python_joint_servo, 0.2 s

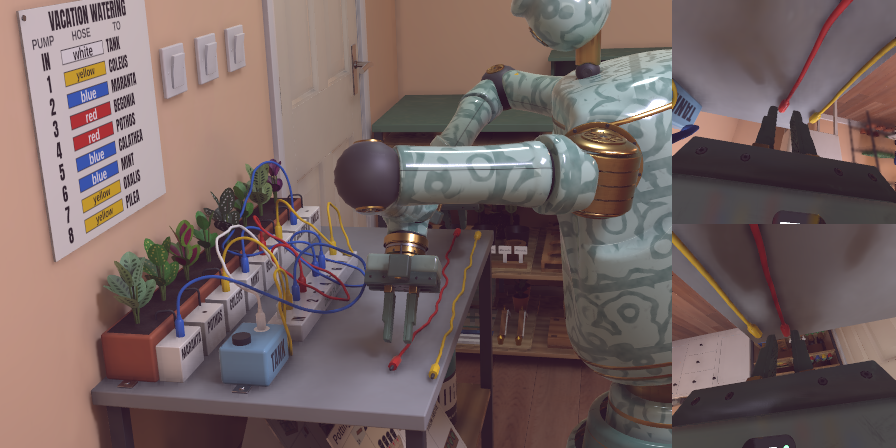R joints 109 55 -114 132 125 -142 -137, 396 -348 40, 0 -61 -79, 100 2 -1, 19. L joints 114 29 -117 125 134 -131 -126, 399 233 41, 0 61 -79, -100 -1 0, 19. Torso joints 197. Base. Camera 106 1557 632, 26 -92 -29, -96 -26 -6
right.servo_j([1.902, 0.966, -1.995, 2.312, 2.186, -2.487, -2.388])
right.gripper.move(0.019)
left.servo_j([1.985, 0.509, -2.049, 2.186, 2.345, -2.295, -2.197])
left.gripper.move(0.019)
torso.move(0.197)
base.move(0.000, 0.000, 0.000)

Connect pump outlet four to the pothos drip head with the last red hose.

right.servo_j([1.892, 0.975, -1.991, 2.305, 2.174, -2.484, -2.396])
left.servo_j([1.976, 0.516, -2.050, 2.200, 2.325, -2.302, -2.206])
